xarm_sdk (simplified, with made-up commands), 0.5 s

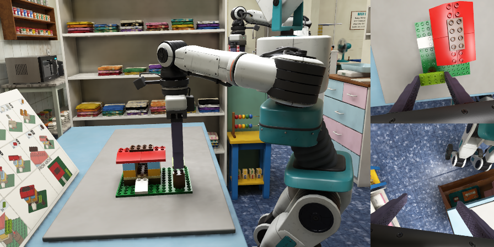R 341 -377 1081, 0 0 -100, 0 100 0, 128. L 259 453 936, 0 0 -100, 48 -88 0, 63. Base. Camera -87 1135 1222, 41 -88 -25, -91 -42 -3
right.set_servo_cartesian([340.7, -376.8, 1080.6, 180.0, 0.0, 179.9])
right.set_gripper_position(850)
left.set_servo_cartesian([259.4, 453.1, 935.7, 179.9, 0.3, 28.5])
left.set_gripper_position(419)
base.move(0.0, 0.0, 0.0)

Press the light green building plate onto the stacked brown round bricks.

right.set_servo_cartesian([341.0, -377.0, 1080.2, 180.0, 0.0, 179.9])
left.set_servo_cartesian([259.3, 453.0, 924.7, 180.1, 0.0, 29.0])
left.set_gripper_position(354)
